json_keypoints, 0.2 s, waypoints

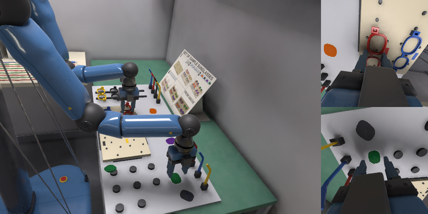R 564 -383 854, 0 1 -100, -100 -7 0, 53. L 453 45 854, 0 0 -100, -100 0 0, 41. Base. Camera 253 -875 1503, 32 78 -54, 95 -30 13
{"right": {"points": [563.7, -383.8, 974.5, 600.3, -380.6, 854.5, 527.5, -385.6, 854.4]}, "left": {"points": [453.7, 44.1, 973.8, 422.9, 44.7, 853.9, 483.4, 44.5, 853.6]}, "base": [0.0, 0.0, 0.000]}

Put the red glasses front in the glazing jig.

{"right": {"points": [563.8, -383.4, 974.5, 600.4, -380.2, 854.6, 527.6, -385.3, 854.5]}, "left": {"points": [452.2, 39.5, 973.6, 426.2, 39.4, 853.7, 476.8, 39.3, 853.5]}, "base": [0.1, -0.1, 0.000]}
